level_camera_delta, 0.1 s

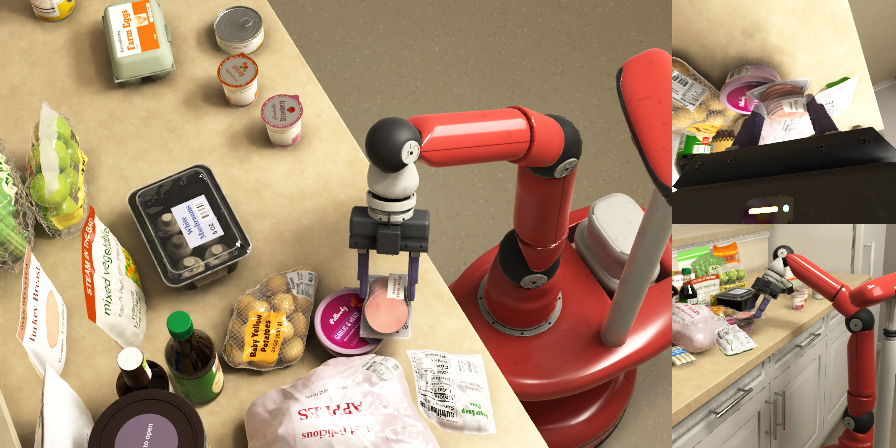R 17 1436 765, -5 82 -56, 100 0 -9, 57. Camera 2428, -3 85 52, 100 4 0

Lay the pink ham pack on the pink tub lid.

R461505493499509500498
